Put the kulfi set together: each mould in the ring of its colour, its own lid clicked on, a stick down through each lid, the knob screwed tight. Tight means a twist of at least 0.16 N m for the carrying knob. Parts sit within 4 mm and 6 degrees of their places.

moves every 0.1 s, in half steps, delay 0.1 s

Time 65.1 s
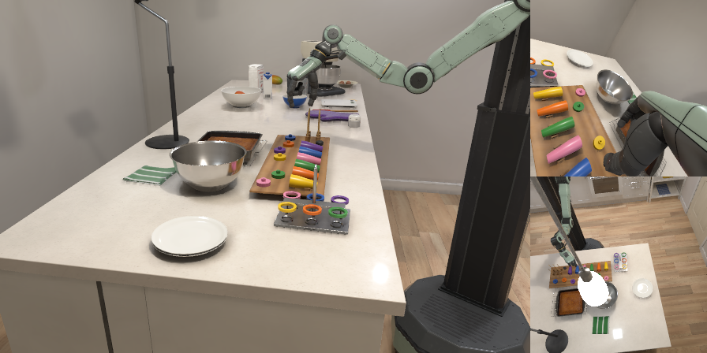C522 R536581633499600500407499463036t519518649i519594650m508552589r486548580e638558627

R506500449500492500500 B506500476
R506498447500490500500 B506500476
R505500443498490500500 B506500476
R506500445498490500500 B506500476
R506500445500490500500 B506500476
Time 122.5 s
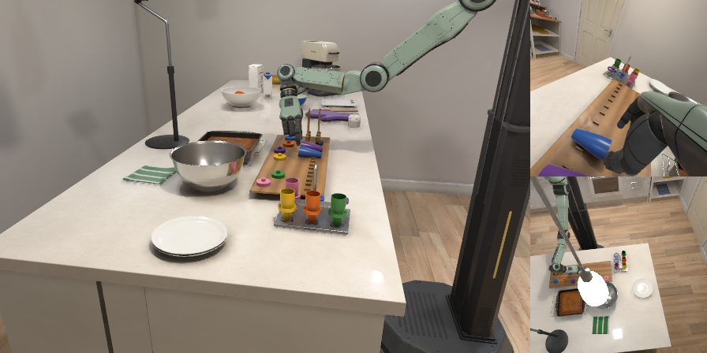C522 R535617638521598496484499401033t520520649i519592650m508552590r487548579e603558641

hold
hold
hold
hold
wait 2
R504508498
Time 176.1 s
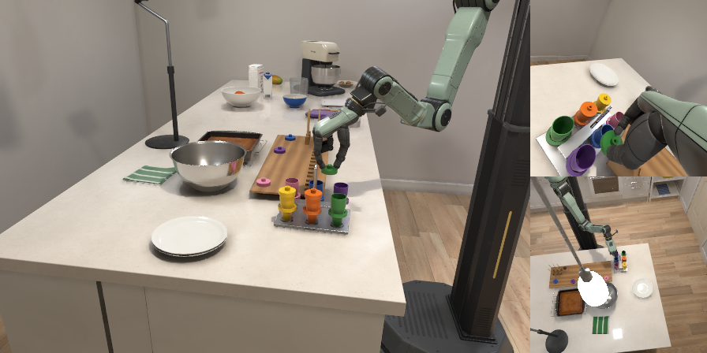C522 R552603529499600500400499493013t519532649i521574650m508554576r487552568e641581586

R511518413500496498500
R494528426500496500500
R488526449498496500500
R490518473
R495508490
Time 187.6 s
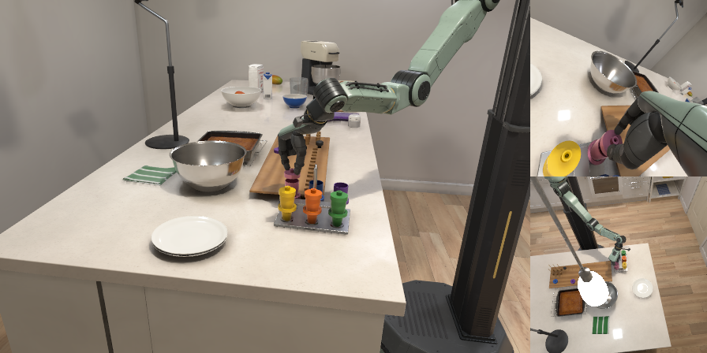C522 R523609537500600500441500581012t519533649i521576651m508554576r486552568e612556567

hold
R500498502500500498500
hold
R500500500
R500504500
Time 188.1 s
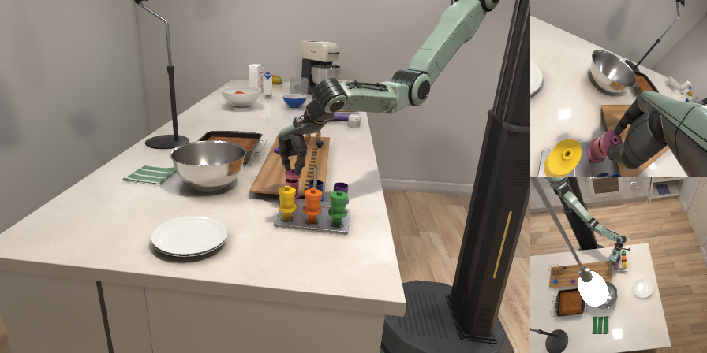C522 R523609537501600500441501581012t519533649i521576651m508554576r486552568e612556567

R500506500
R500510500
R500516500
R500518500500498500500
R500516500
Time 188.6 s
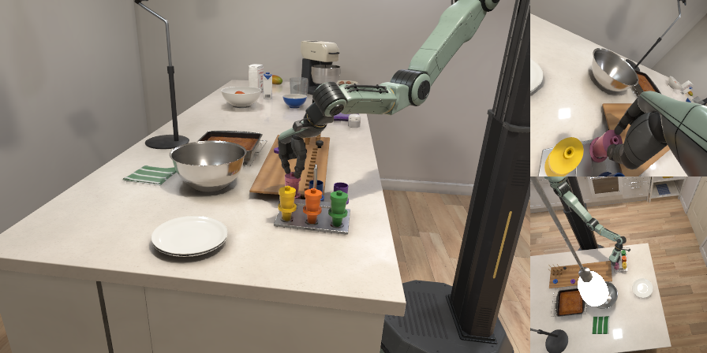C522 R523612537501600500441501581012t519533649i521576651m508554576r486552568e612556567

R500512502500500500500
R500508502
hold
hold
R500510500
R500516500
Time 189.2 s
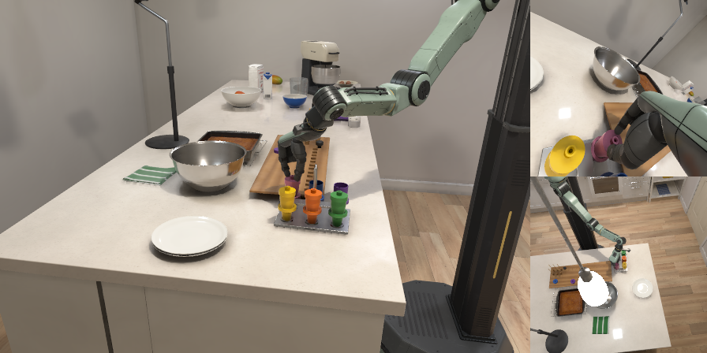C522 R523614537501600500441500581012t519533649i521576651m508554576r486552568e612555567

R502520500
R502522500
hold
hold
R502510500
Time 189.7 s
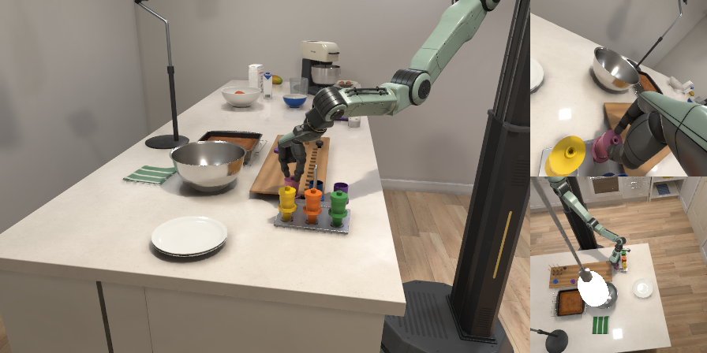C522 R522614537500600500441500581012t519533649i521576651m508554576r486552568e612555567

R502502500
R502500500
R502500500
hold
hold
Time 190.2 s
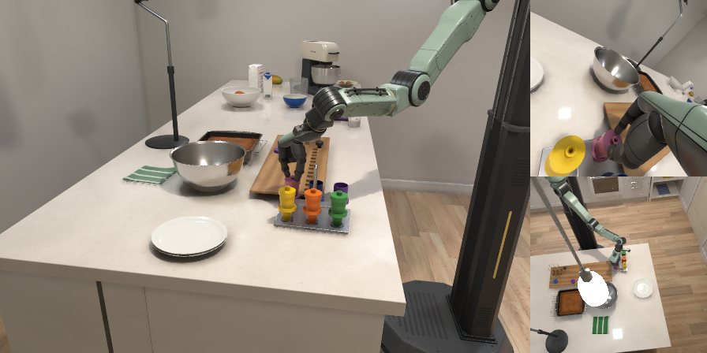C522 R523614537501600500441500581012t519533649i521576651m508554576r486552568e612556567

hold
R498498500
R498496500i502486496
R500496500t501510498i501491497m500500502r501499502
Rt501503499i500500499m500499505r501497508
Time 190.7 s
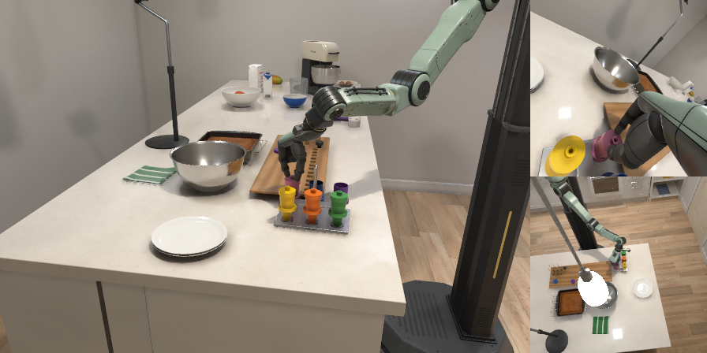C522 R523614537501600500441501581012t519533649i521576651m508554576r486552568e612556567

Rt500497500i499506500m500499511r500498508
Ri499507500m500499507r500499507
Rt500496500r500499506
Ri500502500m500500503r500499504
hold
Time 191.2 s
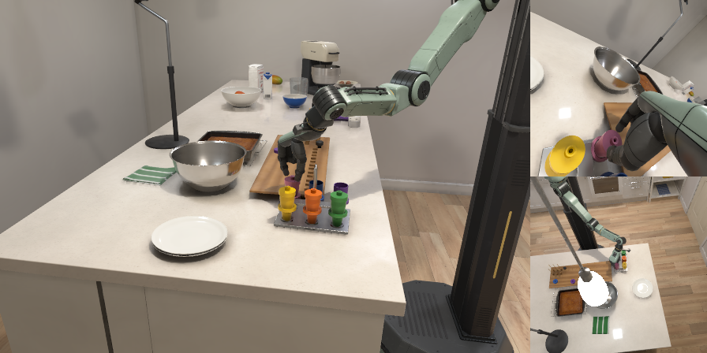C522 R523614537501600500441501581018t519530648i520583650m508552587r487548580e612556567

Ri500499500
Rm499501502
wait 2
R500494500m500500501
R500486502
R500476506500498500500
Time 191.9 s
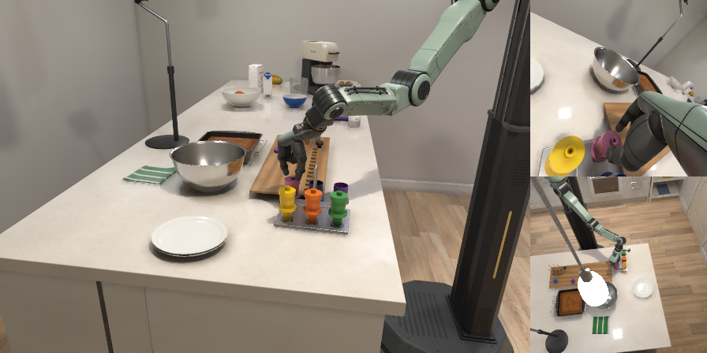C522 R523612537501600500441501581018t519530648i520582650m508552589r486548580e612556567

R499468516500496500500
R495472541500490500500
R494482569500484500500
R494496597500476500500
R491506615500472500500
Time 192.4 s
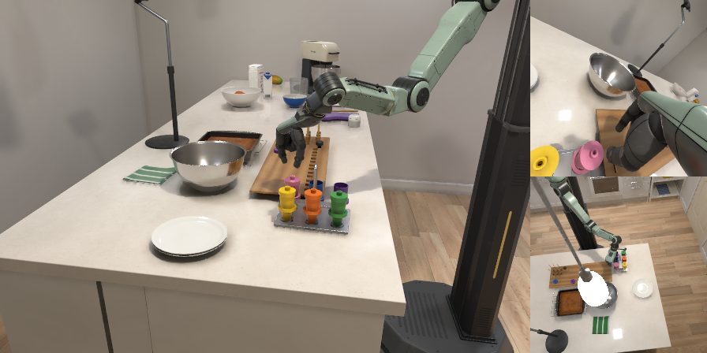C522 R521606552501600500431501572018t519530648i520582650m508552589r486548580e616565578

R490514623500470500500
R490514625500470500500
R492514625500470500500
R490512623500468502500t500499500i500501499
R490512623500468502500
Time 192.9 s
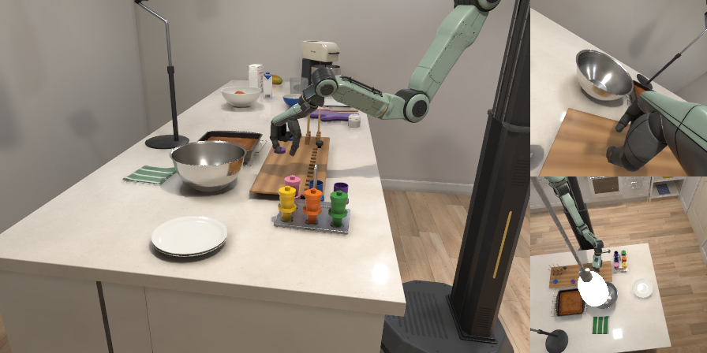C522 R519610586501600500413501549018t519530648i520582650m508552589r486548580e625577599

R492512625500470500500i500501500
R492512625500470500500
R496514623500470502500
R502512622500470502500
R510512624500470500500t500499500
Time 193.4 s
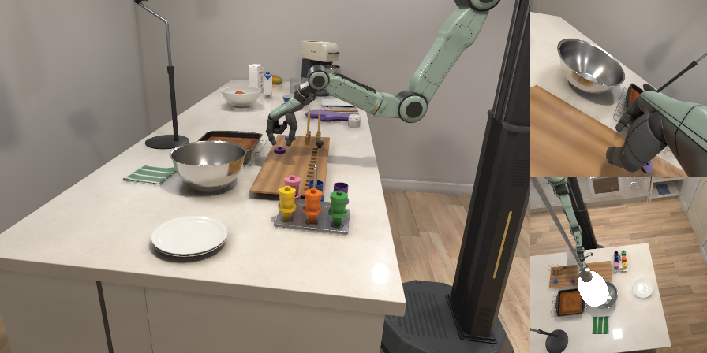C522 R518613620501600500402501521020t519529648i520583650m508552590r486548580e630580615

R514512623500470500500
R520512623500470502500
R520512623500470502500
R520512623500470500500
R522512623500468500500
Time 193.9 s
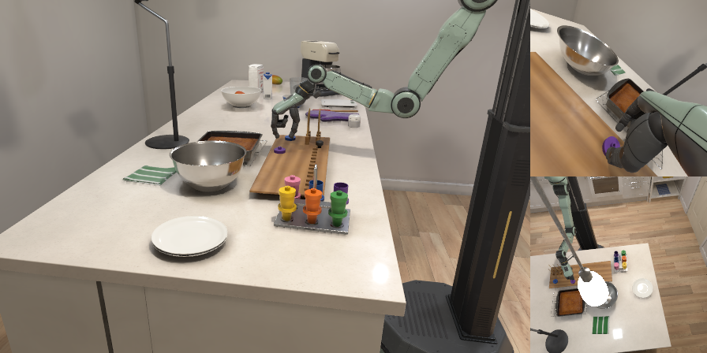C522 R523617657500600500401500489020t519528648i520583650m508552590r486548580e630579631

R522512623500468500500
R520512623500470500500
R520510621500470500500
R519510611502472500500
R516508595502478500500
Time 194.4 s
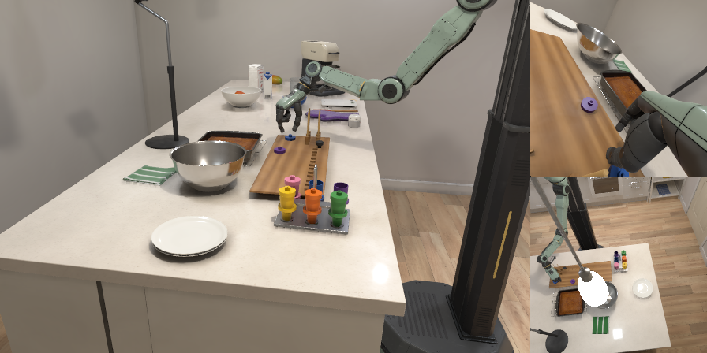C522 R528620687500600500407500463020t519528648i520583650m508552590r486548580e623569651

R511506565500484500500
R507502538500490500500
R503500516
hold
R500500498
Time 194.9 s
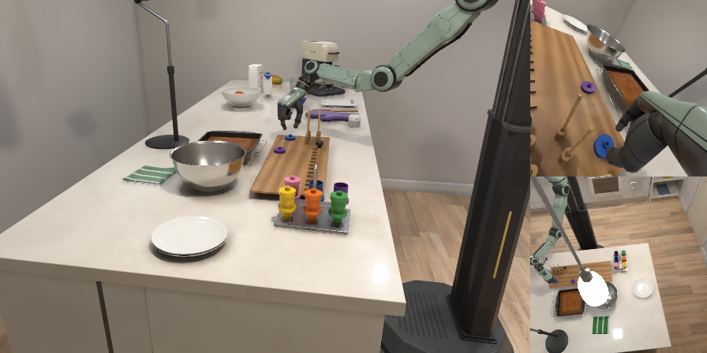C522 R530621697500600500410500456020t519528648i520583650m508552590r486548580e620563659

hold
hold
hold
R502506500
R502514500
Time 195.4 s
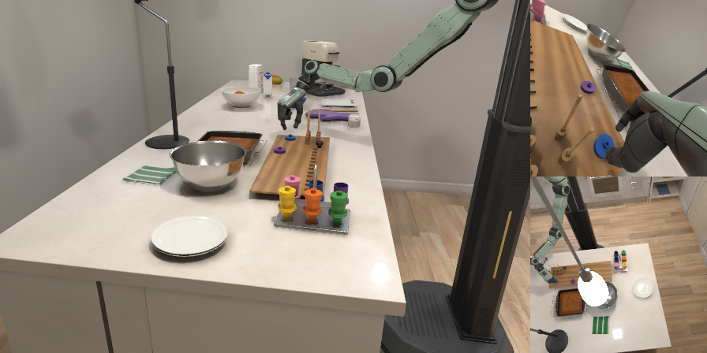C522 R530622697500600500410500456020t519528648i520583650m508552590r486548580e620563659

R502524498
R502530500
R502530500
R500524500
R500518500
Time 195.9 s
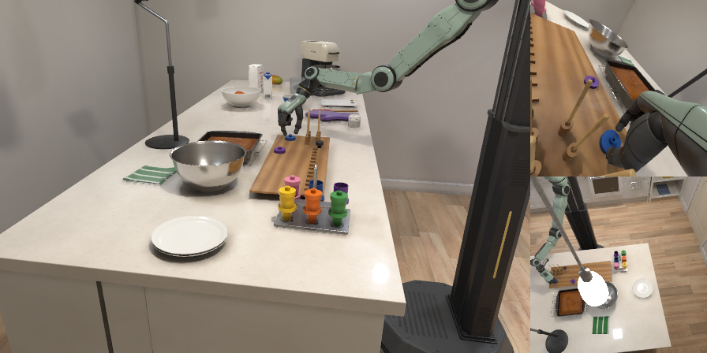C522 R530629697500600500410500456020t519528648i520583650m508552590r486548580e620563659

R500510500
hold
Ri499500500
Rt500501500i499498500
Rt500505500i500495500
Ri501495500
Ri501494500
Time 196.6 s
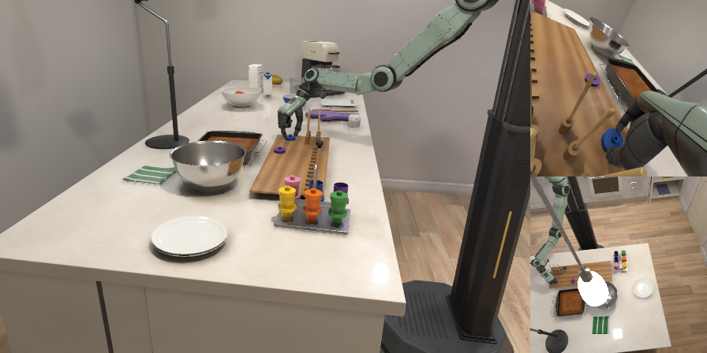C522 R530630697500600500410500456016t519531649i520581650m508552589r486548580e620563659

Rt500504500i501493500
Rt500504500i500494500
Rt500499500i500493499
Ri501492499
Rt500501500i500497500
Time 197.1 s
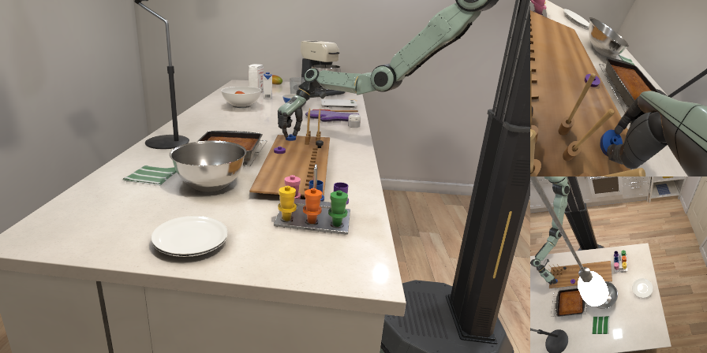C522 R530630697500600500410500456013t519532649i521575651m508552589r486548580e620563659

Rt501508499i501494498m500500499r500500499
Rt501513498i501490497m500500496r500500496
Rt501516496i502486495
Rm500500496r500500496
Rm500500496r500500497
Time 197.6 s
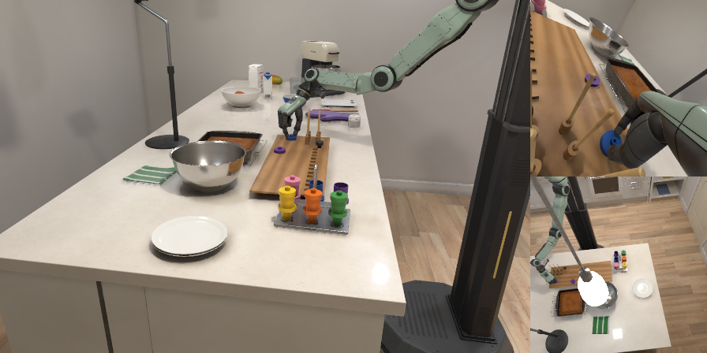C522 R530630697500600500410500456012t519532649i521574651m508553586r486548576e620563659

Rm500500496r500500497
Rm500500496r500501497
hold
Rm500500496r500501497
R500500500
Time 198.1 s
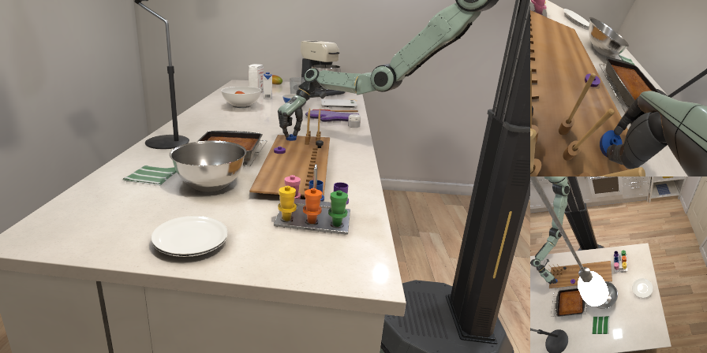C522 R530630697500600500410500456013t519532649i521574651m508553580r486550571e620562659

R500494498m500500497r500501497
R500480496t501513497i502488497m500501497
R499468490502502500500t501509498i501492498r500501498
R498458472502506500500t501508498i501493498m500501500r500501500
R498456446500510500500i501492498
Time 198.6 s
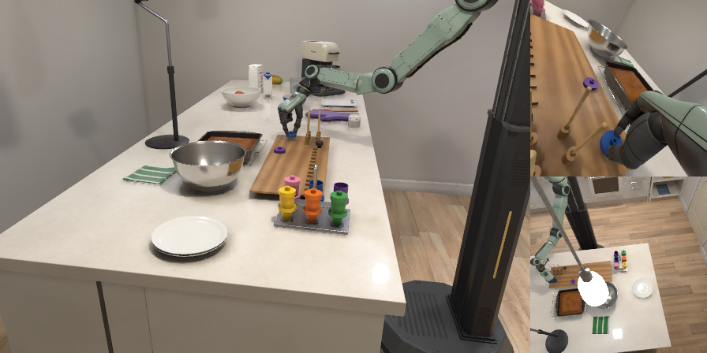C522 R530623694500600501409500458013t519532649i521575651m508554576r486551568e622566656

R496460422500514500500t501510498i502491497m500500501
R494466402498516500500t501511498i502489497
R493468388498520500500t501513497i502488496r500500499
R492468378500522500500t501514497i502487496m500500499
R491466370500522498500t501515496i502486495
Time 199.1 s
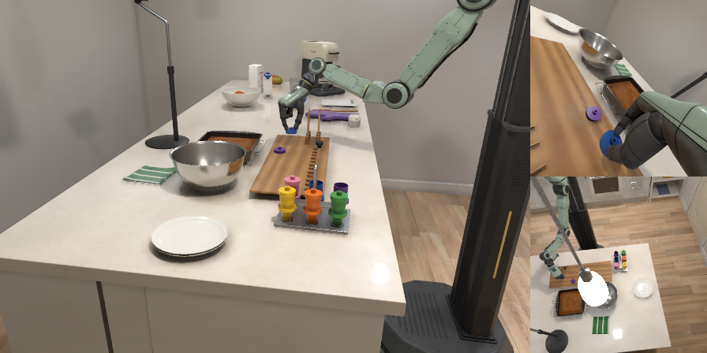C522 R529613667499600501403500474013t520532649i521575651m508554577r486551568e629577638

R491466368498524498500
R491466370498524500500
R492468372500522500500i502486496
R494468372500522500500
R495470370498522500500
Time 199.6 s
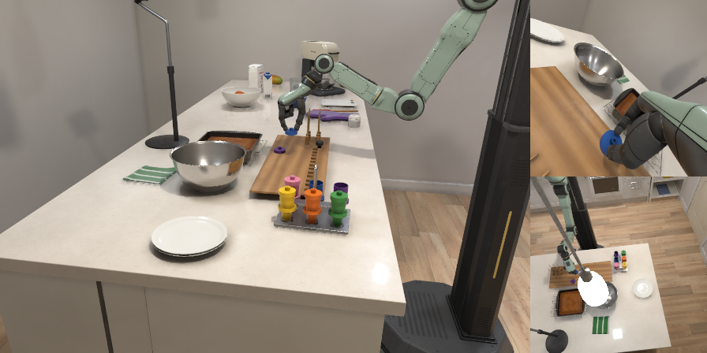C522 R526604631500600501400500496013t520533649i521575651m508554576r486551568e633582622

R499478370498524500500
R506488371500524500500
R514500370500522500500
R520508370498522500500
R524514370498524498500
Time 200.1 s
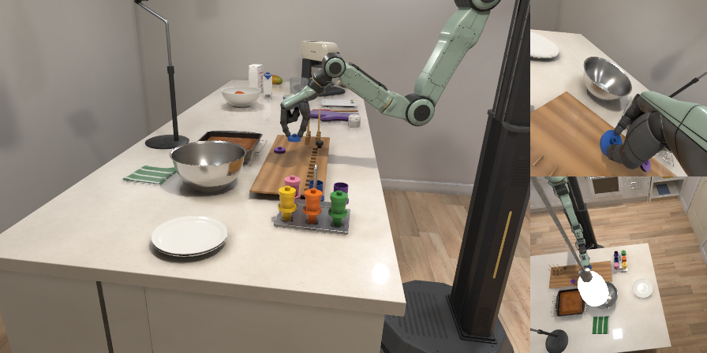C522 R529601595499600500402499519013t520533649i521575651m508554576r486551568e635583607

R524518372498524498500
R524516370500522500500
R524516370500522500500
R524516370498524500500
R524516372498524500500
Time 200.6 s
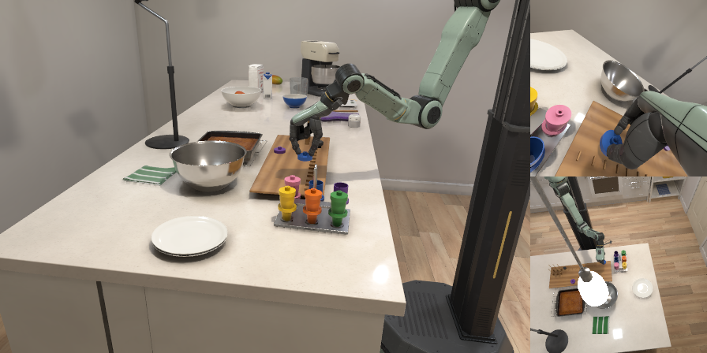C522 R535606559500600500409500541013t520533649i521575651m508554576r486551568e634580591

R522514380500522498500
R519512392500518498500
R514510421498514500500
R510506451498508500500
R504502478498504500500
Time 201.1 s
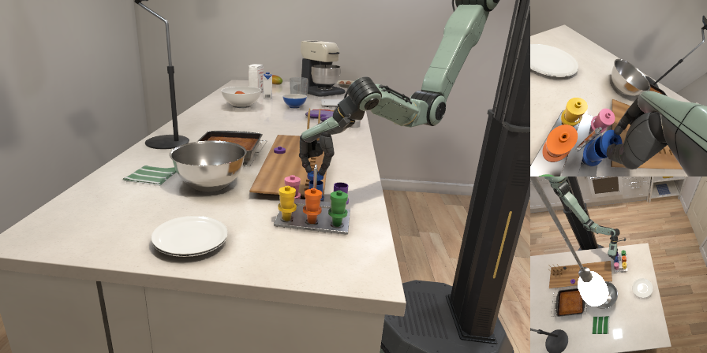C522 R540609534500600500416500555013t520533649i521575651m508554576r486551568e630573576

Rt501514497
Rt500510498i501490497
Rt500507498i501492498m500500501
Rm500500502r500500501
R502502500
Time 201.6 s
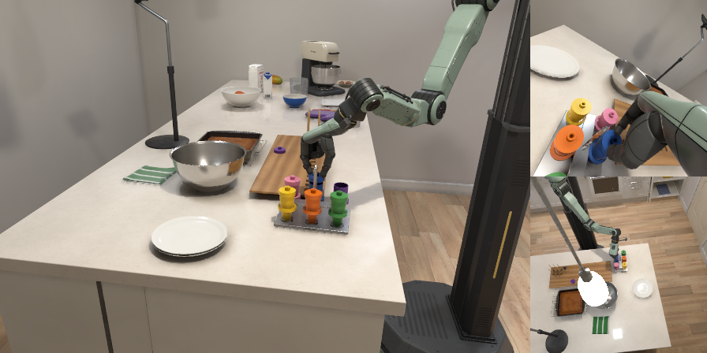C522 R540609533500600499417500555013t520533649i521575651m508554577r486551568e630573576

R502504502502500498500r500499502
R500508502
R500512502
R500516502
R500516500
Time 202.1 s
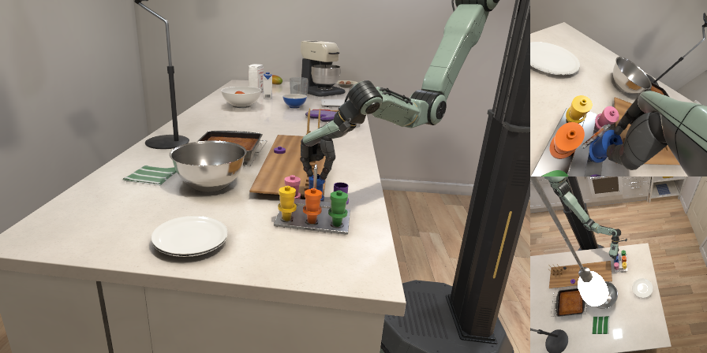C522 R540612533501600500417500555013t520533649i521575651m508554577r486550570e630573576

R500512500
R500508500
hold
Rt500508499i501491498m500499501
Rt501510498i502490497m500499500r500501499
Rt501511498i502489497m500500499
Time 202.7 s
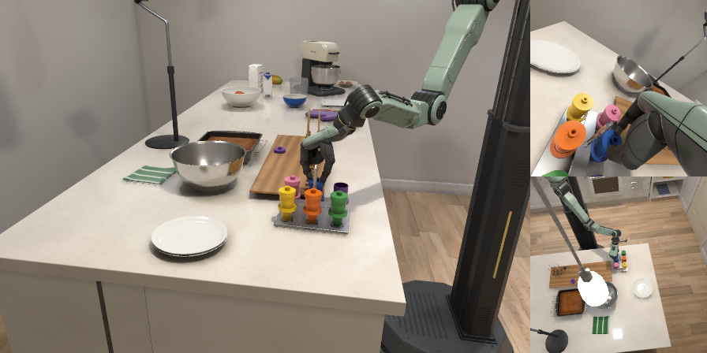C522 R540614533500600500417500555012t520533649i521575651m508553578r486551570e631573576

R502504500t501513497i502487496r500501498
R502508502t501515496i502486495
R500514500m500501499
R500520500
R502524500
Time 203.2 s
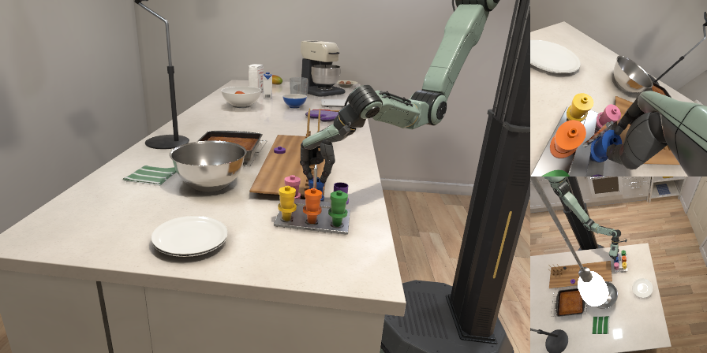C522 R540614533500600500417500555013t520532649i521575650m508554576r486552568e631573576

hold
R502522502502500498500
R502514500
R502504500
R502500500
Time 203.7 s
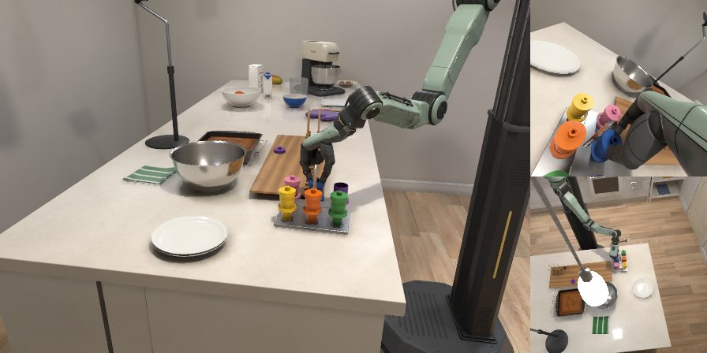C522 R540614534500600500417500556013t520532649i521575650m508554576r486552568e631573576

hold
R502500500
hold
Rt500514497i502486497
Rt500510498i501490498
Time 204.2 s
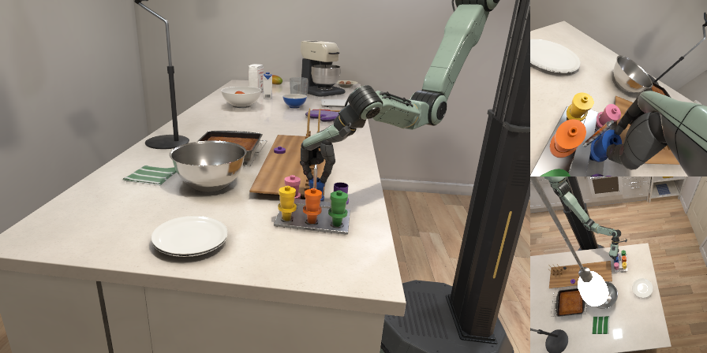C522 R540614534500600501417500555013t520533649i521575650m508554576r486552568e631573576

Rt500507498i501492498
R500502500t500508498i501491497m500499501r500500501
hold
hold
R500500498t500508498i501493498m500500501
R500498498r500499501
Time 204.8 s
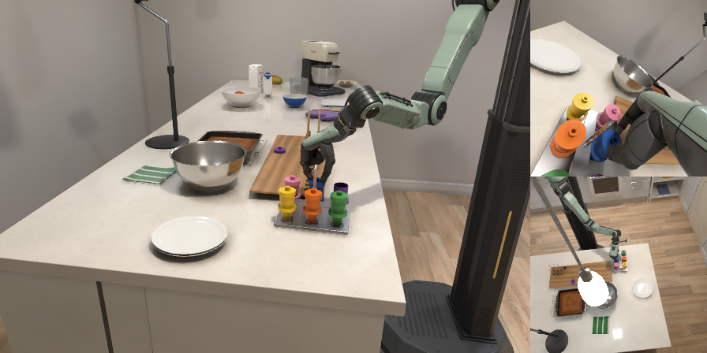C522 R540614533500600501417500556013t520532649i521575650m508553577r486552569e631573576

R500498500t500505499i501496499m500500502r500499503
Rt500501500i500502500m500499506r500499506
Rt500498500i499506500m500499510r500499507
Rt500497500i499507500r500499507
Rm499500506r500499505
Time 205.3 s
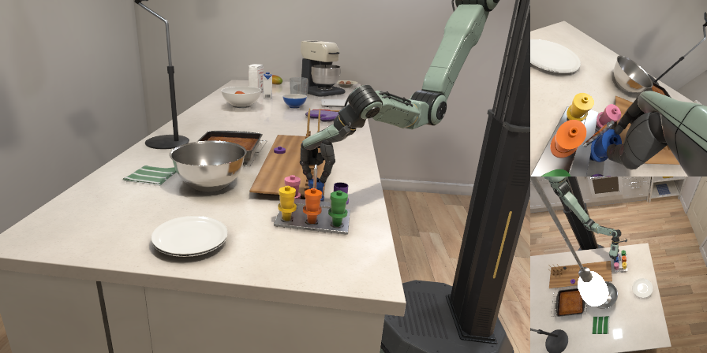C522 R540614533501600501417500555014t520532649i520579650m508552585r486550576e631573576

Rr500499503
Rm500500502
hold
hold
R500494500i500499500
R498486502
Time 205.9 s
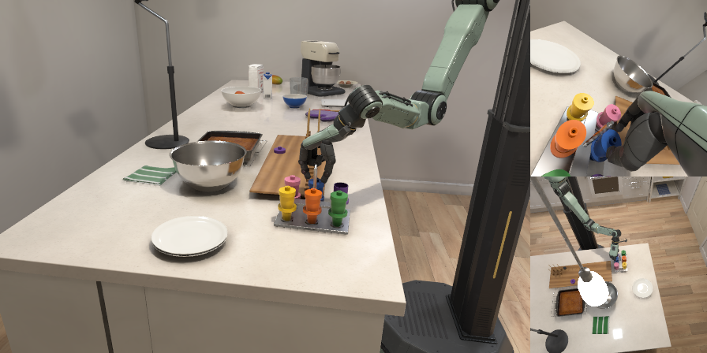C522 R540613533500600501417500556018t520530649i520583650m508552590r486549579e631573576

R498476506
R497470518500498500500
R491474543500494500500
R488484569500492500500
R482498596500488500500
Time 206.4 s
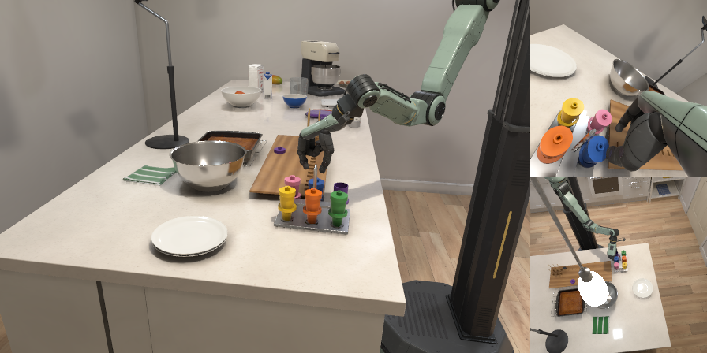C522 R538607542500600500415500552018t520530649i520582650m508552590r486549579e631575581

R477510616500486500500i500501500
R478516624500486500500
R478516624500484500500t500499500
R476516624500484500500
R476516624500486500500
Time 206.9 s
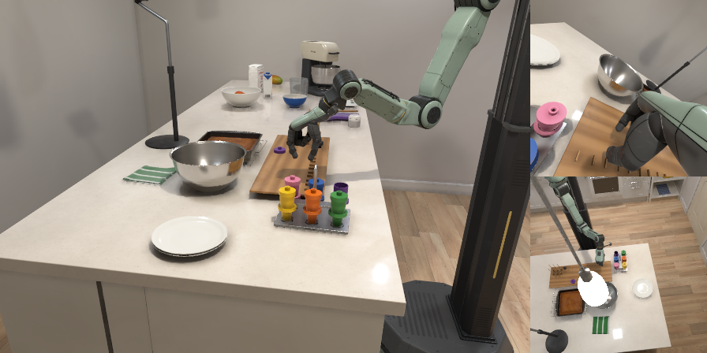C522 R532611575501600500408501539019t519529649i520583650m508552590r486549579e636582599

R478516624502486500500
R478516624502486502500
R476516624500486502500
R476516622500484502500
R478516624500484502500
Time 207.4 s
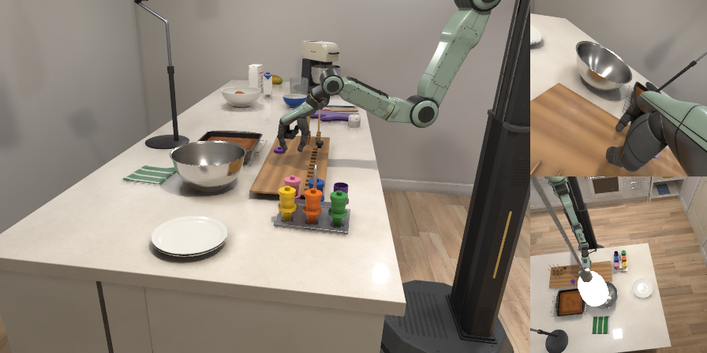C522 R526615610501600500403501525019t519529649i520583650m508552590r486549579e637584612

R478516624500486500500
R476514624500486500500
R476514622502486502500
R479514612502486502500
R482512594500488502500
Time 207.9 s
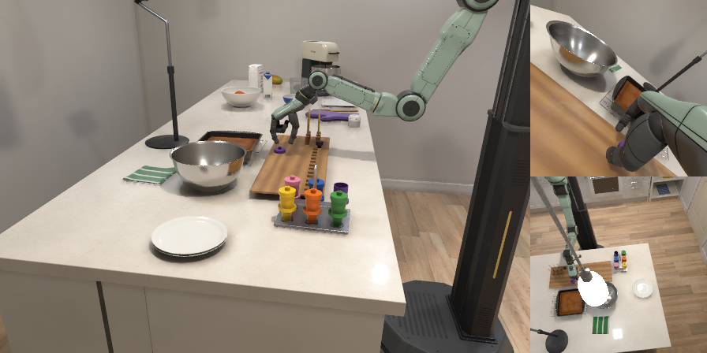C522 R519620643501600500401501511019t519529649i520583650m508552590r486549579e631580624

R487508565500492502500
R493504539
R497500516
R500500504502500500500
hold
